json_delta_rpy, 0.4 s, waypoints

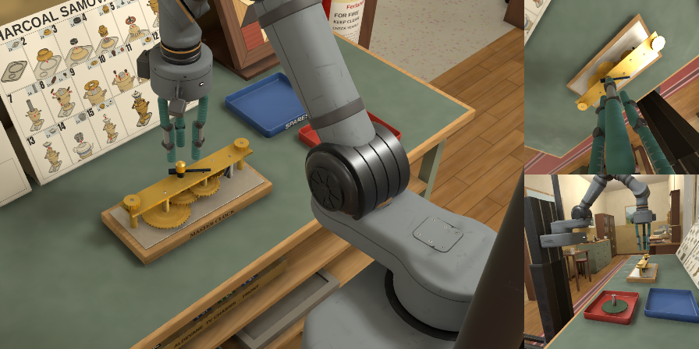R 602 -16 153, 1 0 -100, -2 -100 0, 34. Base. Camera -181 618 1017, 50 -54 -67, -70 -71 5

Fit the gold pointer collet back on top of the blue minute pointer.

{"arm": {"position": {"x": -75.5, "y": 1.8, "z": 41.4}, "rotation": {"roll": 0.1, "pitch": 0.5, "yaw": 0.0}, "grip": 0.47}}
